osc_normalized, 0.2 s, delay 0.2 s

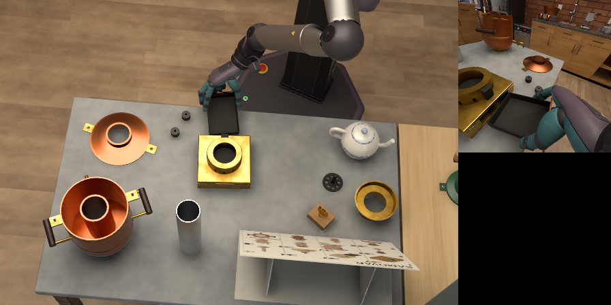R 440 -122 829, 37 24 -90, 52 -85 -1, 83, tips 15 0 124, 24 98 126, 6 97 125, -10 43 56, -22 42 51. Base. Camera 1344 281 2571, -40 -16 -90, -44 90 3

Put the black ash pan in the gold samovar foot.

[0.029, 0.011, 0.003, 0.000, 0.000, 0.000, -0.42, 0.000, 0.000, 0.000, 0.000, 0.000, 0.000, 0.000, 0.000, 0.000, 0.000, 0.000, 0.000, 0.000, 0.000, 0.000, 0.000, 0.000, 0.000]
